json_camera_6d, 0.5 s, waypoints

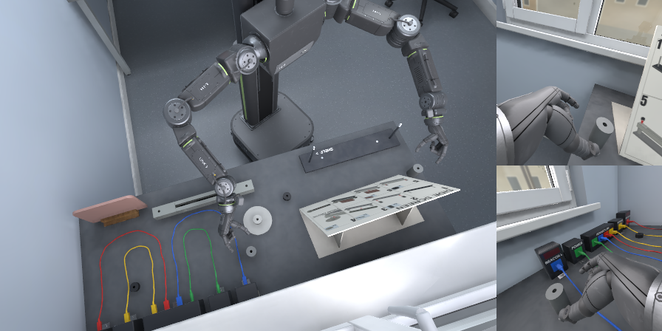R -31 264 1037, 62 72 32, -68 69 -23, 46, tips 13 -1 105, 13 80 106, 5 37 62, -8 34 56, -17 33 50. L 676 -38 1113, -44 83 35, -80 -54 27, 46, tips 13 1 104, 13 -80 105, 5 -36 63, -8 -34 56, -18 -32 50. Base. Camera 1135, -6 -38 -92
{"right": {"position": [-0.031, 0.264, 1.037], "rotation": [0.390, 0.077, -0.917, -0.684, 0.691, -0.233], "gripper": 0.046, "thumb": [0.013, -0.001, 0.105], "index": [0.013, 0.080, 0.106], "middle": [0.005, 0.037, 0.062], "ring": [-0.008, 0.034, 0.056], "little": [-0.017, 0.033, 0.050]}, "left": {"position": [0.676, -0.038, 1.113], "rotation": [-0.408, 0.158, -0.899, -0.800, -0.537, 0.268], "gripper": 0.046, "thumb": [0.013, 0.001, 0.104], "index": [0.013, -0.080, 0.105], "middle": [0.005, -0.036, 0.063], "ring": [-0.008, -0.034, 0.056], "little": [-0.018, -0.032, 0.050]}, "base": [0.000, 0.000, 0.000]}

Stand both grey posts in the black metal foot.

{"right": {"position": [0.006, 0.304, 1.055], "rotation": [0.390, 0.077, -0.918, -0.684, 0.691, -0.233], "gripper": 0.036, "thumb": [0.013, 0.006, 0.105], "index": [0.013, 0.071, 0.106], "middle": [0.006, 0.037, 0.062], "ring": [-0.009, 0.034, 0.056], "little": [-0.017, 0.033, 0.050]}, "left": {"position": [0.646, 0.012, 1.131], "rotation": [-0.409, 0.152, -0.900, -0.799, -0.535, 0.273], "gripper": 0.032, "thumb": [0.013, -0.010, 0.104], "index": [0.013, -0.068, 0.105], "middle": [0.006, -0.036, 0.062], "ring": [-0.008, -0.034, 0.056], "little": [-0.018, -0.032, 0.050]}, "base": [0.000, 0.000, 0.000]}
